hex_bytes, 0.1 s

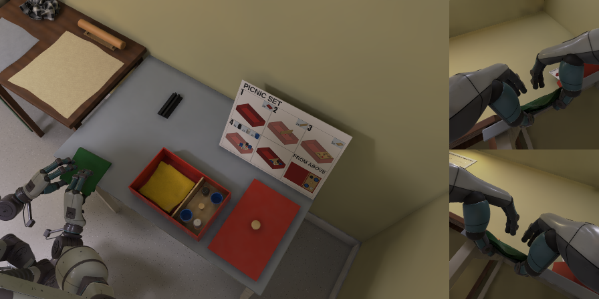R -501 1273 500, 21 37 90, 8 -93 36, 57, tips 21 16 153, 30 95 155, 6 92 154. L -564 1269 533, 75 37 55, -30 93 -23, 60, tips 21 -14 153, 30 -93 154, 6 -96 155. Base. Camera 1287, 1 90 45, 100 -1 0

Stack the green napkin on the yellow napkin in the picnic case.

8028287E58008008008D38008008008007E68008007EC8008057D77DF80080080090E8007EB800800814800800814800800800800
